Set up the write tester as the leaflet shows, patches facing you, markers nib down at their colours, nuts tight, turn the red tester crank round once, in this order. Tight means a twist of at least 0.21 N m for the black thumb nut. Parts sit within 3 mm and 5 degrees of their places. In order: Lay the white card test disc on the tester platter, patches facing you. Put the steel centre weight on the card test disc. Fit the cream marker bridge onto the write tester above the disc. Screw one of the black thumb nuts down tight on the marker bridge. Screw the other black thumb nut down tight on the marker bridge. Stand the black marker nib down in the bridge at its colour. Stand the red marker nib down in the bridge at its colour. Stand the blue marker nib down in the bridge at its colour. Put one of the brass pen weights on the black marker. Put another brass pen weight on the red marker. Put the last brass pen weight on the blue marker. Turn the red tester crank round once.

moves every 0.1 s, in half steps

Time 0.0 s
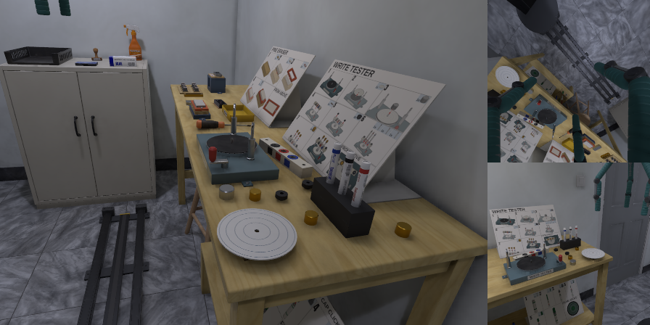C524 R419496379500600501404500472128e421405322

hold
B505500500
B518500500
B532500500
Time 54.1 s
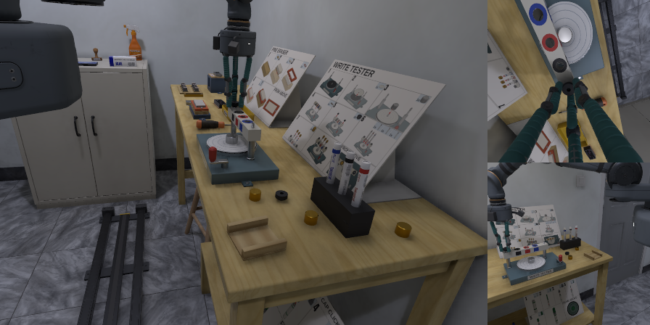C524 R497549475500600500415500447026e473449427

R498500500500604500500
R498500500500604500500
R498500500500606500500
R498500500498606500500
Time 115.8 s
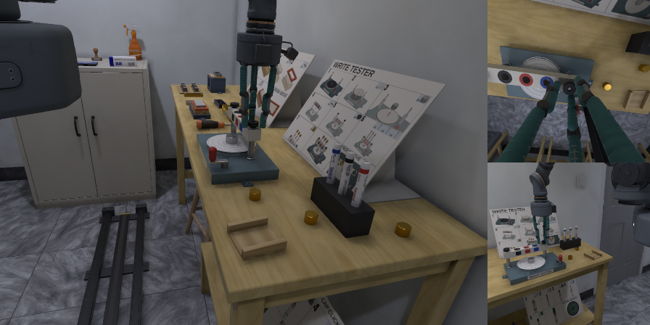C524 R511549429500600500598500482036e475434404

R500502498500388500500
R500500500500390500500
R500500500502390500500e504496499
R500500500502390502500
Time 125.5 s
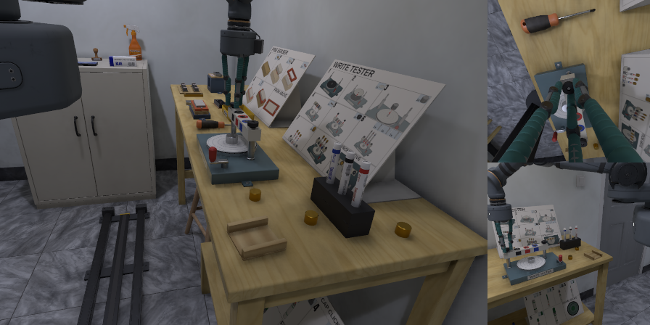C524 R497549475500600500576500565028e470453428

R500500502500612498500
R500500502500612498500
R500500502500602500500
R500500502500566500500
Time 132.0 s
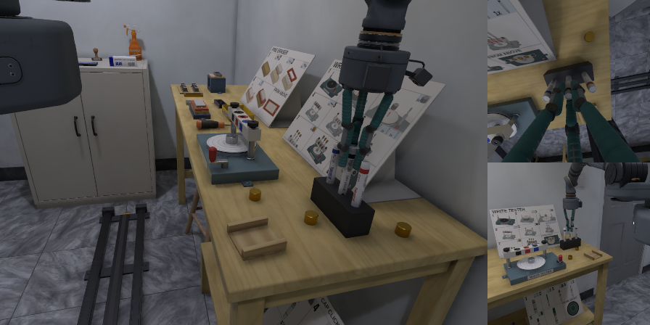C524 R556549379500600501572500430015e505446374

R498436500
R493438503
R464446518
R432454536500498502500
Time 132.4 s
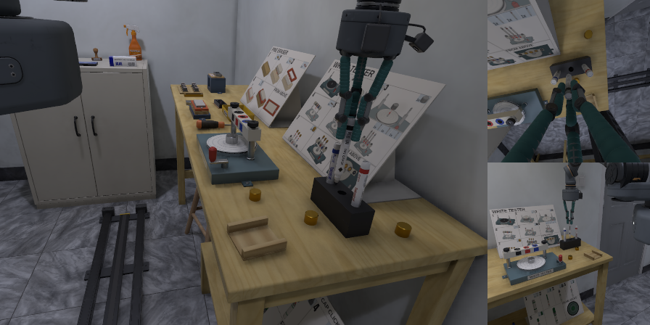C524 R551536382500600501572501431015e500437374

R424464557498498500500
R433472575
R445480585
R451482590500498502500
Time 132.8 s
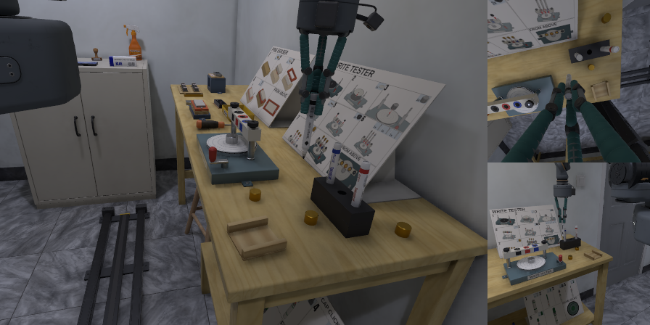C524 R537530399501600500573500431015e486430383

R451482590
R449480590
R449482588
R451484590500498502500
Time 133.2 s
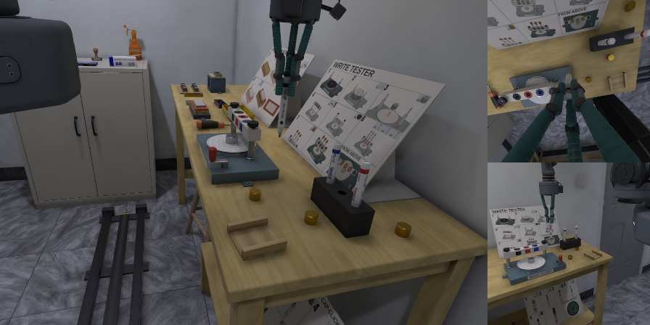C524 R525526419501600500573500432015e478428393

R453482589
R451482590e464508542
R449484588
R449484590500498500500
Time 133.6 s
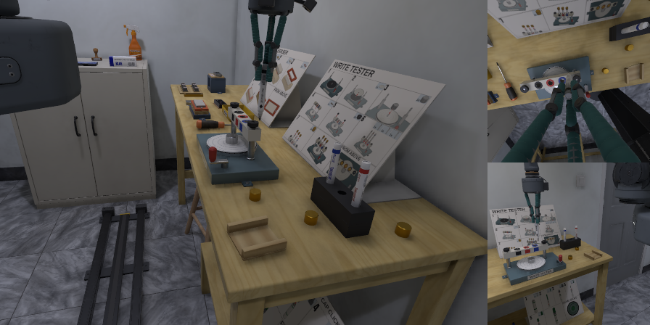C524 R514522439500600500574500432015e471430403

R452490591
R452500591502498500500
R451508590
R454510585
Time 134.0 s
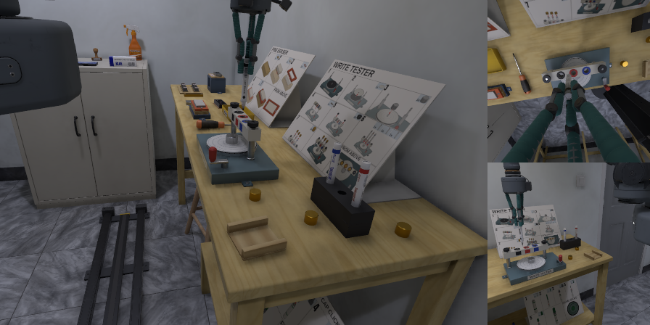C524 R503522459500600500575500433015e466434414

R472508552
hold
R502500498
hold
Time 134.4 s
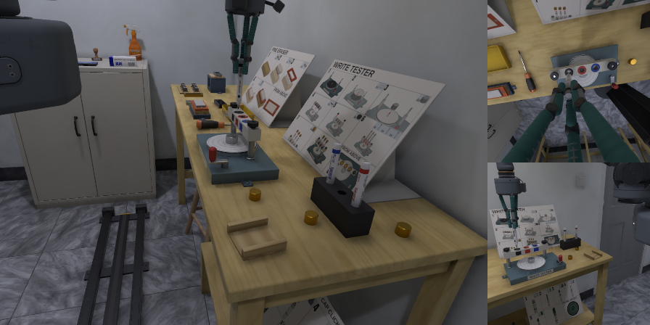C524 R501523463500600501574501433015e465437418

hold
hold
R500500500
hold
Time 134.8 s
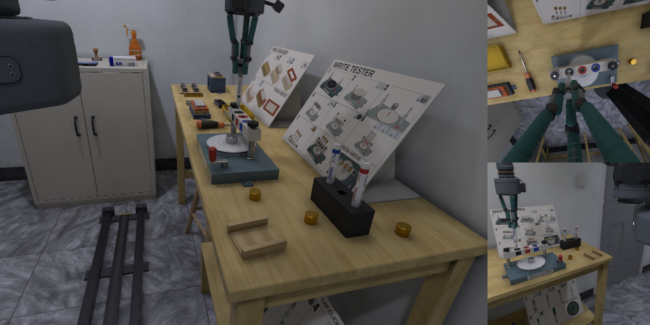C524 R501523463500600500575500433015e465437418

hold
hold
R497518493507500493500
R497536485514500488500
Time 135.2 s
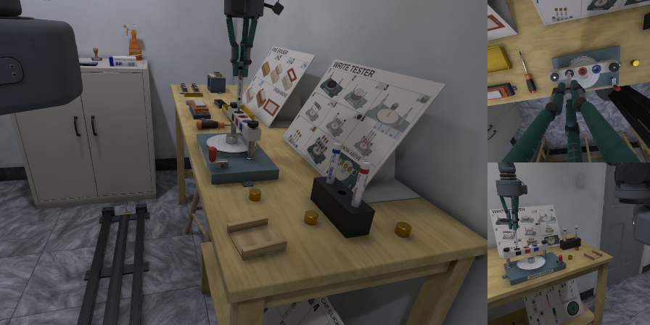C524 R501526462503600504575501433015e463436416

R494532487
R499520496503500496500
R504518503
R504516503
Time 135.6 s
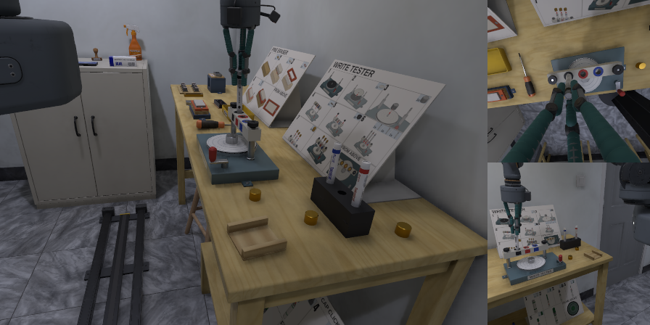C524 R501531462505600507574501433015e460436414

R500508502
R498504500
R497504495
R498502491
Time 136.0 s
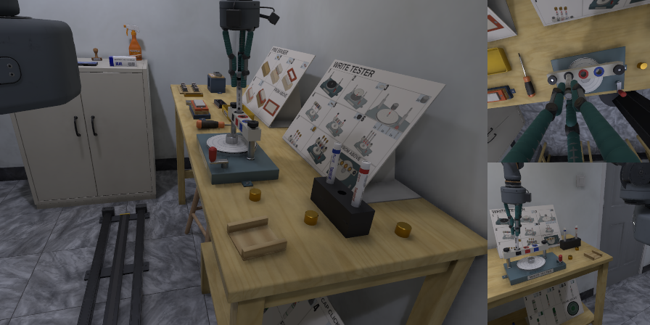C524 R500531461505600508575501433015e460437414

R496502491500500500500
R497502493
R500504498
R503506505498500500504
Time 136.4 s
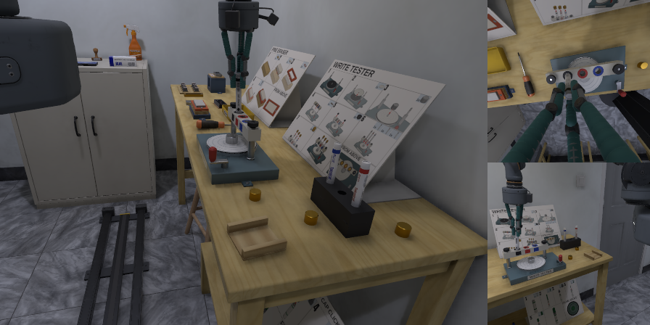C524 R500532461506600508575501433015e459436413

hold
hold
R502498500
hold
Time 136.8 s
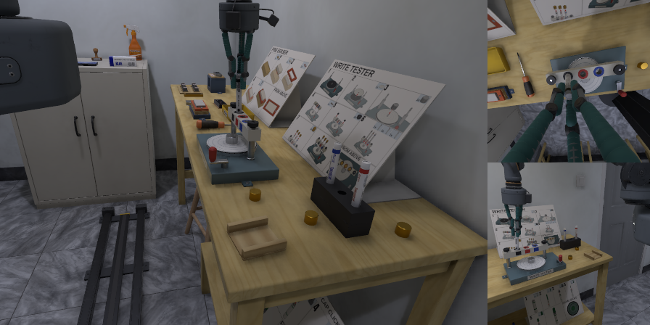C524 R500532461505600507575501433015e460437414

hold
hold
hold
R505510507493500503500
R508524514486500508500
